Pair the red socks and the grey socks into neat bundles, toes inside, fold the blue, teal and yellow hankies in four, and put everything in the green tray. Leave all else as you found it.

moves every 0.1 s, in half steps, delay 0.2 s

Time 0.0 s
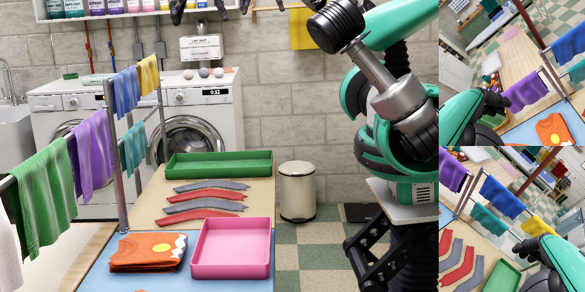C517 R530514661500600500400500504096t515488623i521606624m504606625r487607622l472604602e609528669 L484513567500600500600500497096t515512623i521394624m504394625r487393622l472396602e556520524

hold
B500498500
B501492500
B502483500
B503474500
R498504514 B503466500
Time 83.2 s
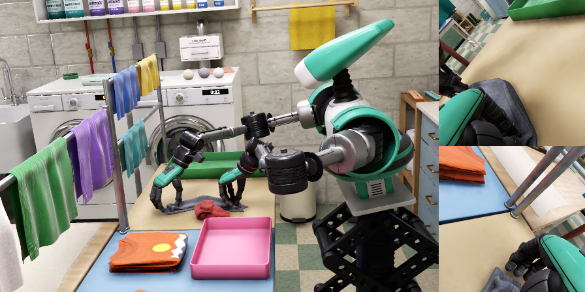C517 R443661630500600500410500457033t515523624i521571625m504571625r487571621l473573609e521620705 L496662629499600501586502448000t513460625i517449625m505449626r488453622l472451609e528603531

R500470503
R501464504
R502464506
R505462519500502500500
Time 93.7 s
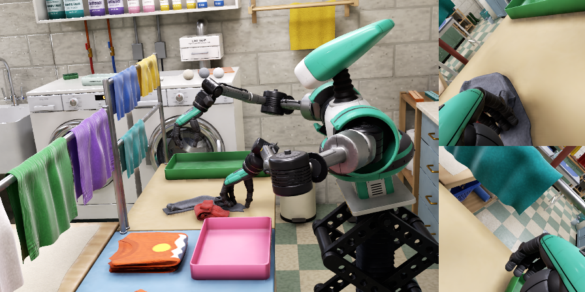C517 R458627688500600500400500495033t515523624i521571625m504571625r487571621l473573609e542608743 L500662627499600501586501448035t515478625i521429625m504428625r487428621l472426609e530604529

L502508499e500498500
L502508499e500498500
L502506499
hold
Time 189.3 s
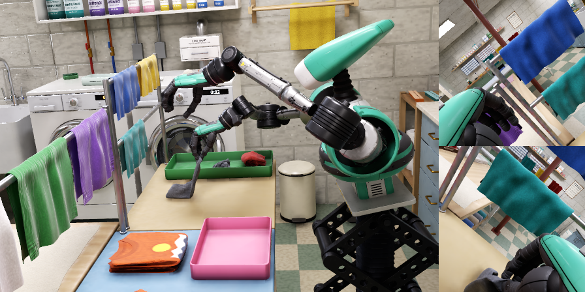C517 R472632659471596500404471500000t515542625i521555625m504552626r487547622l473550610e537621735 L462575592459591512587542475033t515477624i521430625m504429626r488429622l473426609e554573519

R546542499500494490500
R544540498500492490500e522506518
R544538498500492490500e522504518
R543538499500490490500e522506518
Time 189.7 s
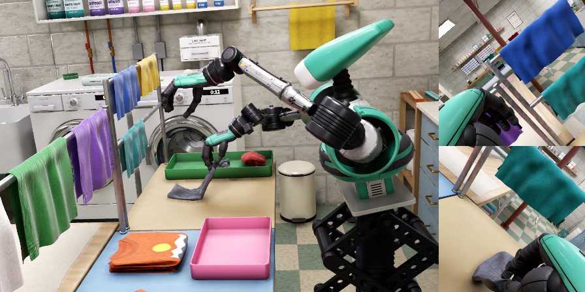C517 R481641658477597499403477496000t515543625i521555625m504552626r487547622l473550610e541623739 L462575592459591512587542475033t515477624i521430625m504429626r488429622l473426609e554572519

R542536497500488490500e521508517
R538534500501488492500
R536530500501488492500
R533530499502488490500
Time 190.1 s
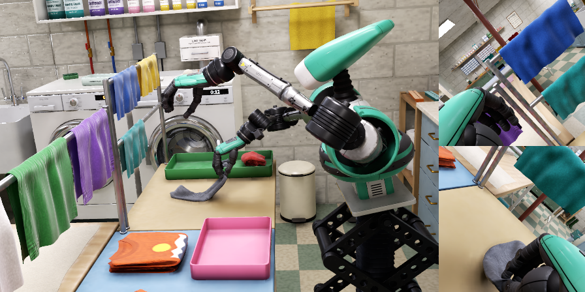C517 R490649658483599498402483488000t515543625i521555625m504552626r487547622l473550610e546625743 L462575592459591512587542475033t515477624i521430625m504429626r488429622l473426609e554573519

R530528499502488490500
R524524498501490492500
R522522498501490492500
R520520499501490492500
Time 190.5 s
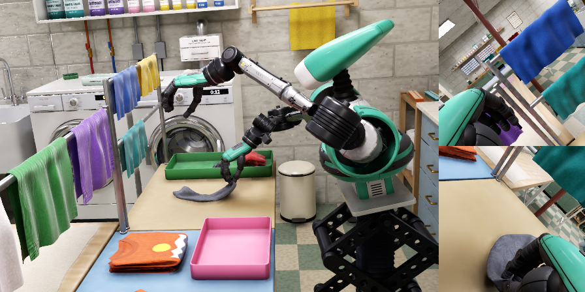C517 R496655658489599498403489480000t515543625i521555625m504552626r487547622l473550610e549626745 L462575592459591512587542475033t515477624i521430625m504429626r488429622l473426609e554573519

R517518499501490492500
R514516499501490492500
R513514500502490493500
R510512500502490493500
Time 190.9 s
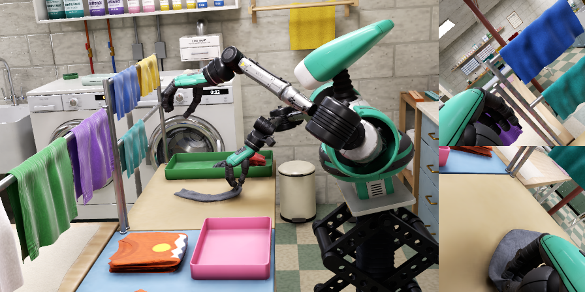C517 R500659657495600498404495473000t515543625i521555625m504552626r487547622l473550610e551626746 L462575592459591512587542475033t515477624i521430625m504429626r488429622l473426609e554573519

R510512500501492494500
R507510499502492496500
R507506499
hold
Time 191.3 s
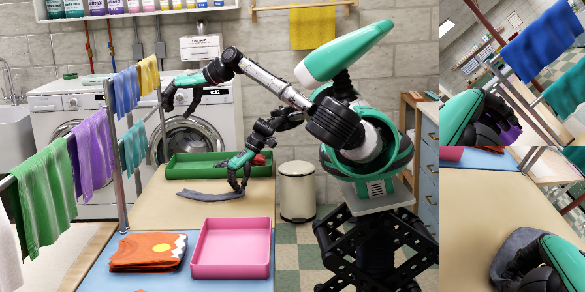C517 R502662658499600500406499467000t515543625i521555625m504552626r487547622l473550610e552626747 L462575592459591512587542475033t515477624i521430625m504429626r488429622l473426609e553573519

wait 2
Rt502519492i499491497m500494497r500502500l499502500
R503498500t501504497i499500499m500503498r499511501l498508501
R504498502t500488500i499510500m500514500r499516500l499519500
R504498502t500481500i500514500m500517500r500517500l500518500
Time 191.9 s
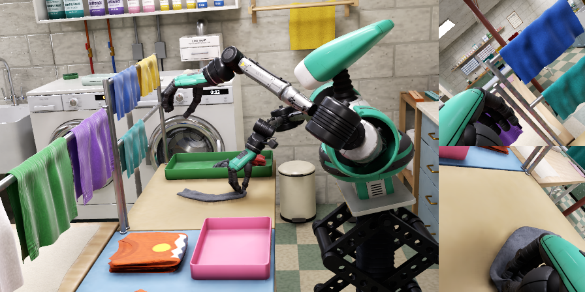C517 R502662657500600500406500466000t515543625i521556625m504552626r487548622l472551610e552626747 L462575592459591512587542475033t515477624i521430625m504429626r488429622l473426609e554573519

Rt500481501i500513500m500513500r501509499l501512499
R503498500t500490500i500506500r501508500l501506499
Rt500497500i500501500
R503498500r500503500
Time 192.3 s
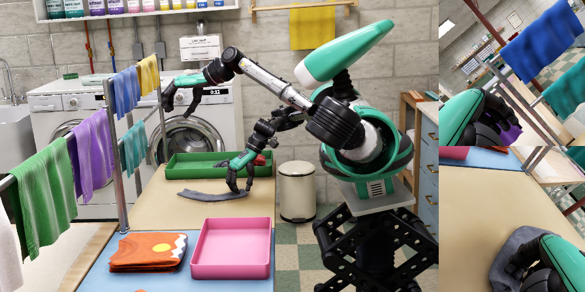C517 R503662658500600500406500466030t515525624i521570625m504569625r487566622l472570610e553626747 L462575592459591512587542475033t515477624i521430625m504429626r488429622l473426609e554573519

R501498502
R501496502
R498490501
R498484501
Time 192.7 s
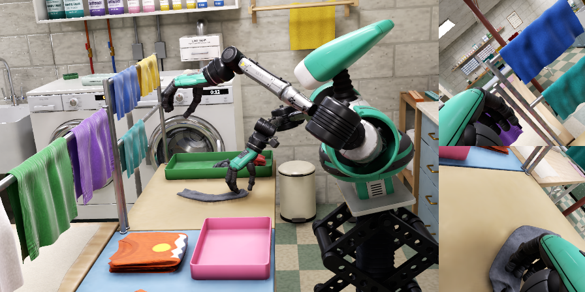C517 R503661658500600500406500466032t515523624i521570625m504570625r487570622l472572609e553626747 L462575592459591512587542475033t515477624i521430625m504429626r488429622l473426609e554573519

R498480501
R500478500
R498476501
R498476501
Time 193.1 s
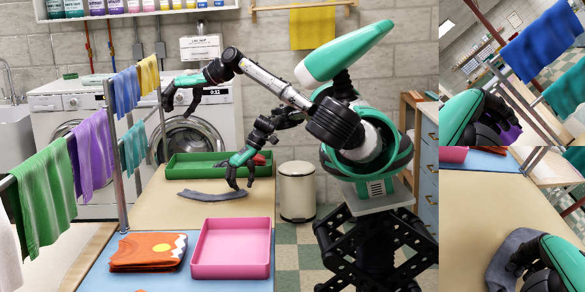C517 R503658658500600500406500466032t515523624i521570625m504570625r487570622l472572609e552624747 L462575592459591512587542475033t515477624i521430625m504429626r488429622l473426609e554573519

R497484500
hold
R500498500
hold
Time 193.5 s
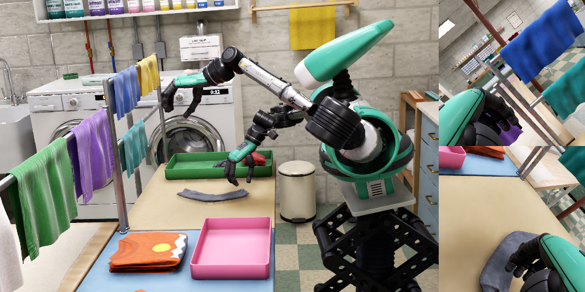C517 R503654658500600500406500466032t515523624i521570625m504570625r487570622l472572609e551623747 L462575592459591512587542475033t515477624i521430625m504429626r488429622l473426609e554573519

hold
R499490506500498500500
R496478511500494500500
R492470522500490500500
R491470530500486500500e530468525
R490470539499482498500
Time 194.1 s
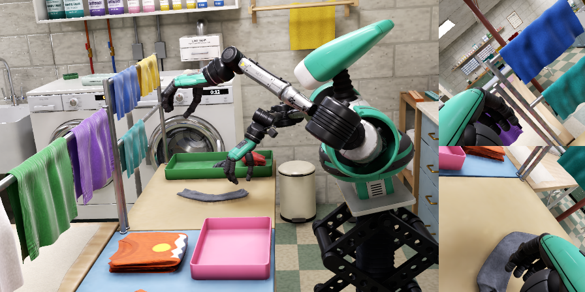C517 R502651660500600500407500462032t515523624i521570625m504570625r487570622l472572609e553621749 L462575592459591512587542475033t515477624i521430625m504429626r488429622l473426609e554573519

R489468544500478500500
R489468550500474500500
R489468553500474500500
R488472556498474501500
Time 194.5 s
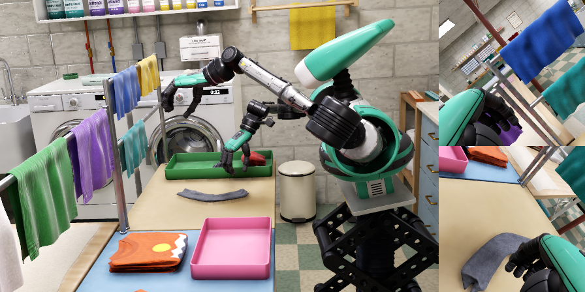C517 R500645668500600500413500451032t515523624i521570625m504570625r487570622l472572609e562614755 L462575592459591512587542475033t515477624i521430625m504429626r488429622l473426609e554572519

R489476557498472501500
R489482557499472498500
R490486554500474500500
R490492552500476500500
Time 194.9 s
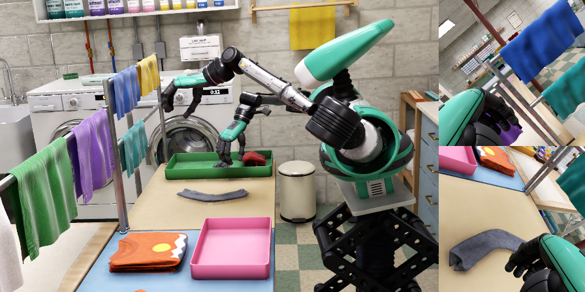C517 R498640680500600500425500434032t515523624i521570625m504570625r487570622l472572609e571610758 L462575592459591512587542475033t515477624i521430625m504429626r488429622l473426609e554572519

R490496549500476500500
R492500547500476500500
R492500547500476500500
R493500549500476500500
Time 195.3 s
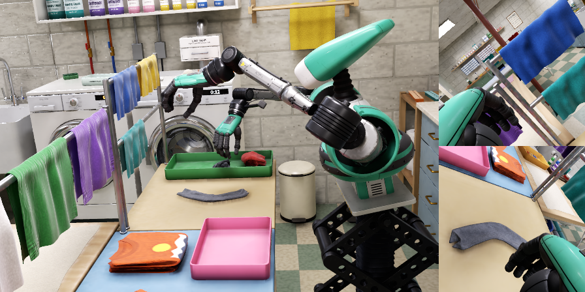C517 R496638690500600500438500422032t515523624i521570625m504570625r487570622l472572609e575608759 L462575592459591512587542475033t515477624i521430625m504429626r488429622l473426609e554572519

R493500549500476500500
R494502551500476500500
R494502551500476500500
R494502551500476500500
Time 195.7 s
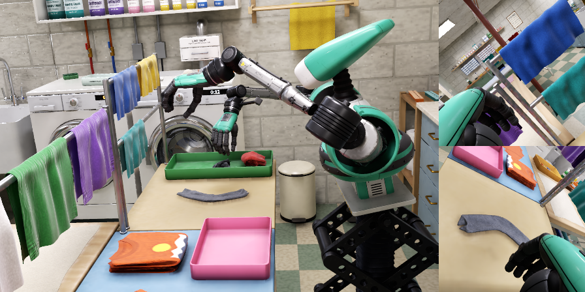C517 R494639700500600499452499412032t515523624i521570625m504570625r487570622l472572609e577608760 L462575592459591512587542475033t515477624i521430625m504429626r488429622l473426609e554572519

R494504551503476500500
R494506551503476500500
R494506551500474500500
R496506552500474500500
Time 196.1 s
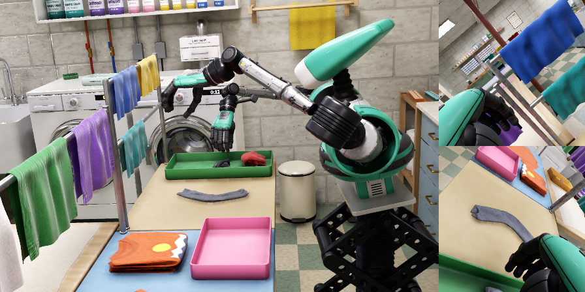C517 R493639711500600500468500405032t515523624i521570625m504570625r487570622l472572609e575609759 L462575592459591512587542475033t515477624i521430625m504429626r488429622l473426609e554572519

R496508549500476500500
R497506531502486499500
R499502511502494499500
hold
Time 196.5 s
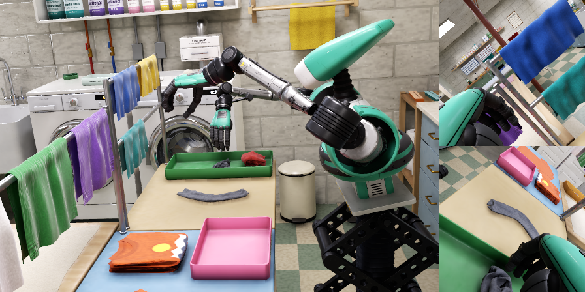C517 R492641721500600499485499401032t515523624i521570625m504570625r487570622l472572609e572610759 L462575593459591512587542475033t515477624i521430625m504429626r488429622l473426609e554572519

hold
hold
hold
R500504503501498507500
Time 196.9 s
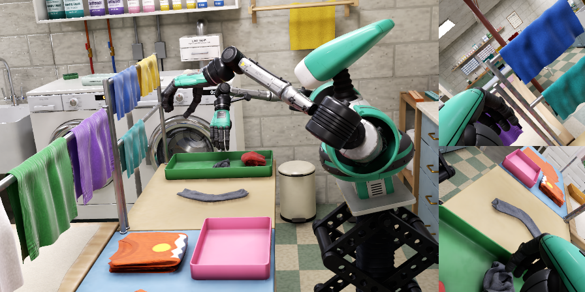C517 R492641721500600500486500401032t515523624i521570625m504570625r487570622l472572609e572611758 L462575592459591512587542475033t515477624i521430625m504429626r488429622l473426609e554572519

R499510506503498513500
R501516507503496516500
R501518507502494519500
R502522509501494520500
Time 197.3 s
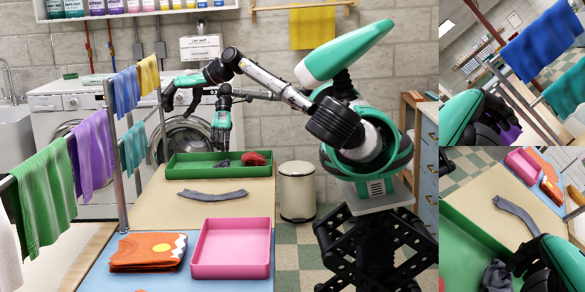C517 R492643722493600501488500401032t515523624i521570625m504570625r487570622l472572609e575609759 L462575592459591512587542475033t515477624i521430625m504429626r488429622l473426609e554572519

R501526507502496519500
R501528504501496514500
R501530504500496513500
R501530504500498510500
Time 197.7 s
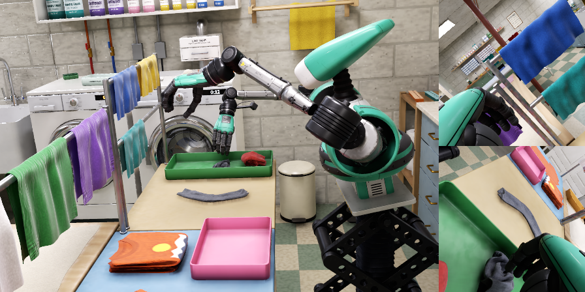C517 R491648724480598502492500400032t515523624i521570625m504570625r487570622l472572609e581607760 L462575592459591512587542475033t515477624i521430625m504429626r488429622l473426609e554572519

R501530502
R500528500
R500528500
R500524500
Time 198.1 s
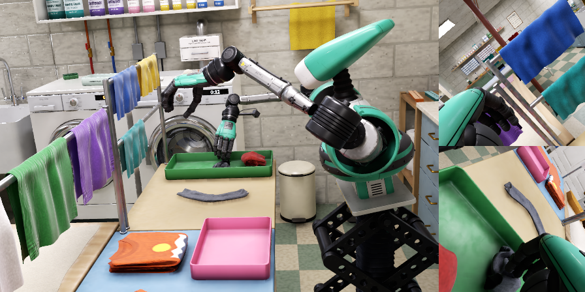C517 R491654724476597502493500400032t515523624i521570625m504570625r487570622l472572609e583606761 L462575592459591512587542475033t515477624i521430625m504429626r488429622l473426609e554572519

R502520499
R502512499
R500504500
hold
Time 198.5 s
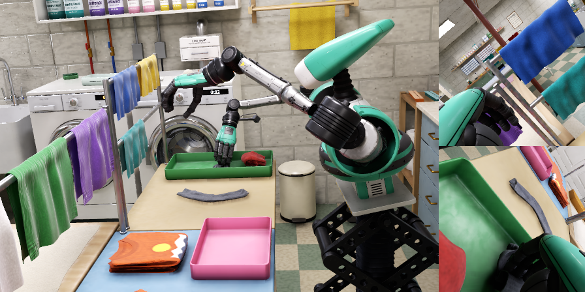C517 R491659724476597502493500400032t515523624i521570625m504570625r487570622l472572609e583607761 L462575592459591512587542475033t515477624i521430625m504429626r488429622l473426609e554572519

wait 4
R500498500
hold
hold
hold
R500498497t500506500i500496500m500495500r500495500l500495500
R501498494
R501500494t500505500i500495500m500495500r500495500l500495500
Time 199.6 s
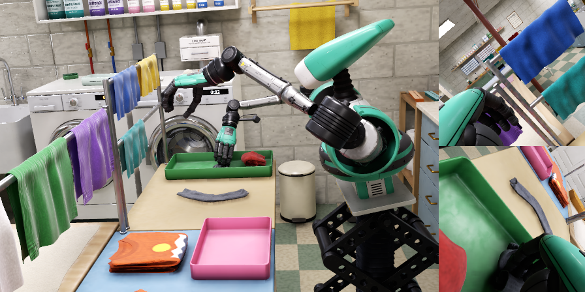C517 R491659724476597502493500400031t515524624i521569625m504570625r487570622l472572609e583607761 L462575592459591512587542475033t515477624i521430625m504429626r488429622l473426609e554572519

R501500494t500505500i500495500m500495500r500495500l500495500
Ri500495500m500495500r500495500l500495500
R499498496t500504500i500495500m500495500r500495500l500495500
R499500496t500504500i500495500m500495500r500494500l500495500
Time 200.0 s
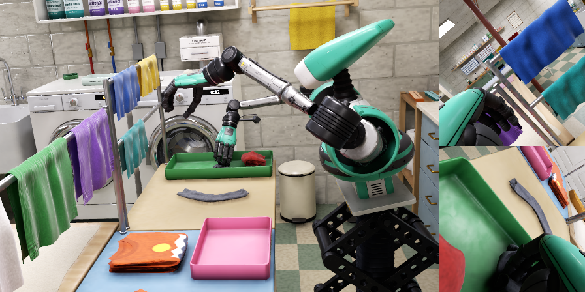C517 R491659723476597502493500400017t515531624i521563625m504563625r487563622l472565609e583607761 L462575592459591512587542475033t515477624i521430625m504429626r488429622l473426609e554572519

R501500494t500505500i500495500m500495500r500494500l500495500
Rt500505500i500495500m500495500r500494500l500495500
R500498497t500505500i500495500m500495500r500494500l501495500
R499498496t500505500i500495500m500495500r500494500l501495500
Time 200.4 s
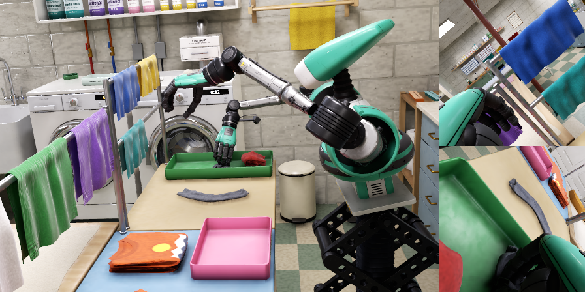C517 R491659722476597502493500400005t515536625i521557626m504556625r487555622l472558609e582607761 L462575592459591512587542475033t515477624i521430625m504429626r488429622l473426609e554572519

Rt500505500i500494500m500494500r500494500l500495500
R500500497t500507499i500493498m500494499l500495500
Rt500508499m500495499
Rt500509497i499494498m500497498
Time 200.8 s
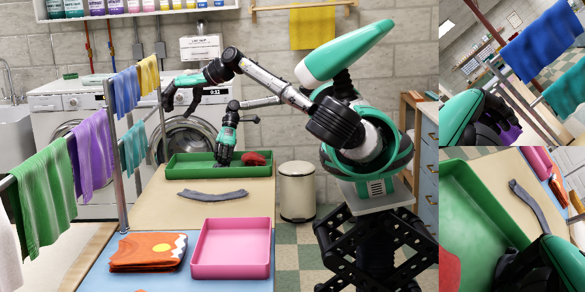C517 R491658722476597502493500400000t515538626i521553626m504551626r487548622l472552609e582607761 L462575592459591512587542475033t515477624i521430625m504429626r488429622l473426609e554572519

Rt502519494i499491497m501495498
Rt503527489i498487494m501493496
Rt503529489i498486494
hold
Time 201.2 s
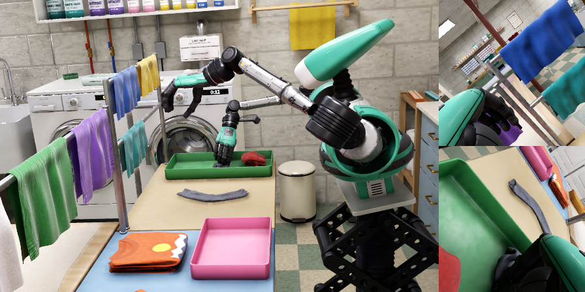C517 R491658721476597502493500400000t515538626i521550626m504549626r487547622l472549609e582607761 L462575592459591512587542475033t515477624i521430625m504429626r488429622l473426609e554572519

hold
Rm501492496
hold
R500494500
R500486500
R498476501
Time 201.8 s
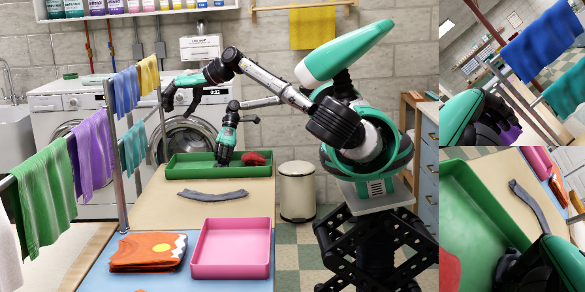C517 R491658721476597502493500400000t513539626i517552626m503549626r487547622l472549609e582607761 L462575592459591512587542475033t515477624i521430625m504429626r488429622l473426609e554572519

R498468501
R497464500
R497462500
R494458499
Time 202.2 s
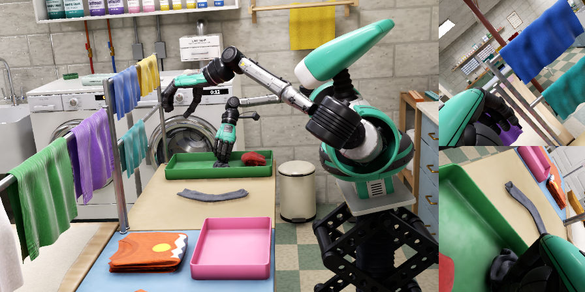C517 R491653722476597502493500400000t513539626i517552626m503549626r487547622l472549609e582607761 L462575592459591512587542475033t515477624i521430625m504429626r488429622l473426609e554572519

R494456499497502497500
R493454498497506493500
R493454498495508491500
R492456496493510488500
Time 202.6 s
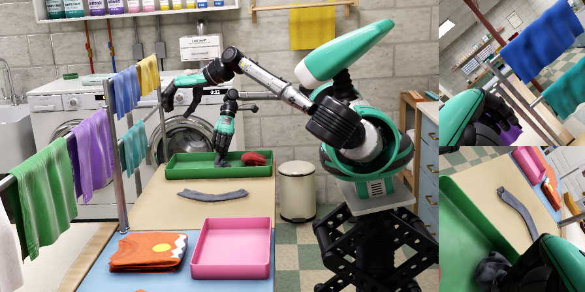C517 R490645721477597501491499400000t513539626i517552626m503549626r487547622l472549609e580607760 L462575592459591512587542475033t515477624i521430625m504429626r488429622l473426609e554572519

R492458496492514486500e476502496
R491460495492516483500e476498496
R491462495492516483500e472502494
R491466495490514485500
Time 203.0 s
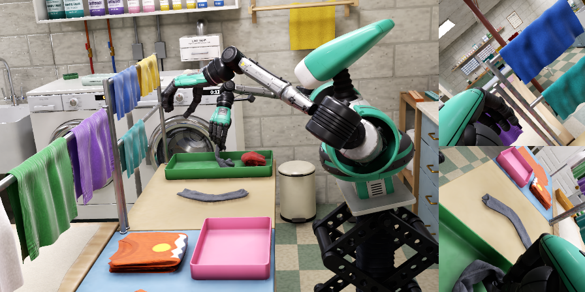C517 R488636721486599498483495402000t513539626i517552626m503549626r487547622l472549609e575608759 L462575592459591512587542475033t515477624i521430625m504429626r488429622l473426609e554572519

R493472495492514486500
R496478498494510489500
hold
R499496498
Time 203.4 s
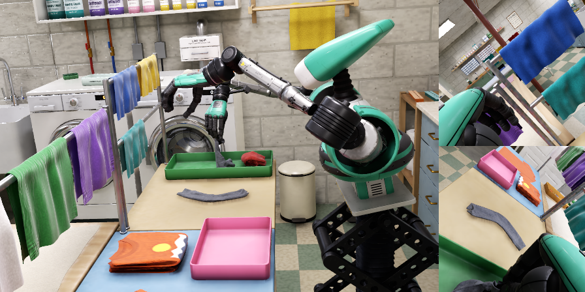C517 R487629719496600492472492404000t513539626i517552626m503549626r487547622l472549609e570609758 L462575592459591512587542475033t515477624i521430625m504429626r488429622l473426609e554572519

hold
hold
hold
hold
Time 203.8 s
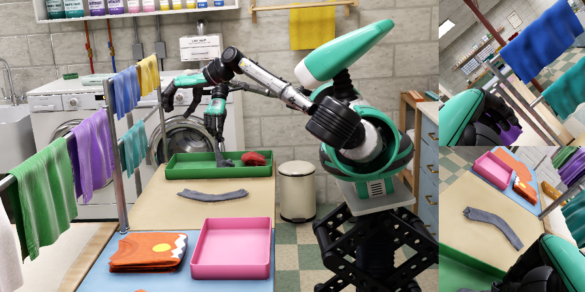C517 R487628719498600492471491405000t513539626i517552626m503549626r487547622l472549609e570609758 L462575592459591512587542475033t515477624i521430625m504429626r488429622l473426609e554572519

R498484501498506501500
R498470501496510501500
R497458500496512501500
R499456498496514501500
